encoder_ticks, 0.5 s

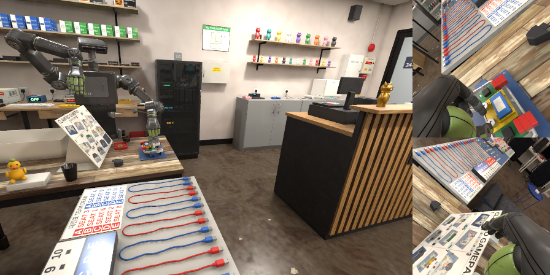R joints 142 24 -114 115 96 -69 87, 424 -44 1106, 0 0 -100, 100 0 0, 96, tips 15 -12 123, 21 106 124, 4 106 125, -13 107 122, -28 104 102. L joints 34 42 -27 93 40 -71 18, 566 308 824, 1 0 -100, -100 9 -1, 5, tips 15 -32 125, 15 -61 125, 7 -44 74, -10 -40 66, -21 -39 60. Torso joints 380. Base. Camera 1747 137 1244, -86 40 -32, 41 91 4
3666,2322,753,3362,3135,1268,3042,96,15,-12,123,21,106,124,4,106,125,-13,107,122,-28,104,102,2440,2529,1741,3103,2506,1246,2251,5,15,-32,125,15,-61,125,7,-44,74,-10,-40,66,-21,-39,60,380,0,0,2048

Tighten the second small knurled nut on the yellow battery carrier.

3666,2322,753,3362,3135,1268,3043,96,15,-12,123,21,106,124,4,106,125,-13,107,122,-28,104,102,2439,2529,1742,3103,2506,1246,2251,9,15,-30,124,15,-64,125,7,-44,74,-10,-40,66,-21,-39,60,380,0,0,2048
